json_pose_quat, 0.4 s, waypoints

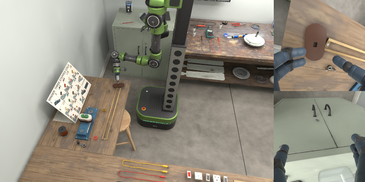R 216 -531 848, 17 -37 -91, 98 12 13, 126, tips 0 -75 146, 12 74 147, -12 74 147. L 374 295 840, -3 21 -98, -31 93 20, 50, tips 0 34 131, 12 -33 132, -12 -33 132. Base. Camera -20 1511 2175, 12 -64 -76, -99 -17 -1
{"right": {"position": [0.216, -0.531, 0.848], "rotation": [0.190, 0.659, 0.723, -0.082], "gripper": 0.126, "thumb": [0.000, -0.075, 0.146], "index": [0.012, 0.074, 0.147], "middle": [-0.012, 0.074, 0.147]}, "left": {"position": [0.374, 0.295, 0.840], "rotation": [0.004, -0.159, 0.982, 0.105], "gripper": 0.050, "thumb": [0.000, 0.034, 0.131], "index": [0.012, -0.033, 0.132], "middle": [-0.012, -0.033, 0.132]}, "base": [0.000, 0.000, 0.000]}

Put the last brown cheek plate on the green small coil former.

{"left": {"position": [0.370, 0.289, 0.788], "rotation": [-0.012, -0.154, 0.983, 0.101], "gripper": 0.049}}
